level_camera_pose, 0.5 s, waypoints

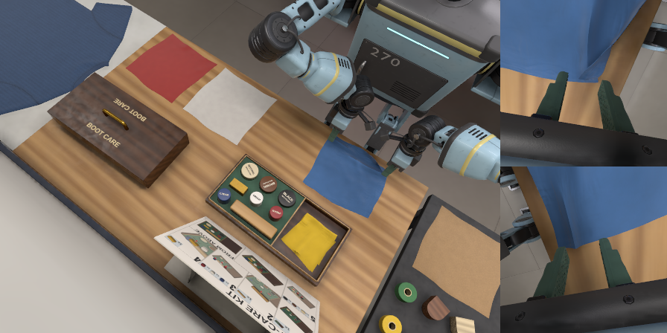R 347 917 554, -6 99 -10, -58 -11 -81, 37. L 514 917 427, -7 99 -10, 58 12 80, 37. Base. Camera 969, 5 91 42, 100 -6 0
R587729389494599490442489419037 L629729357493599490558512580037 B500500500

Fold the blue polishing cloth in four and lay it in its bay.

R581719373500600500442500419043 L617718345500600500559500581043
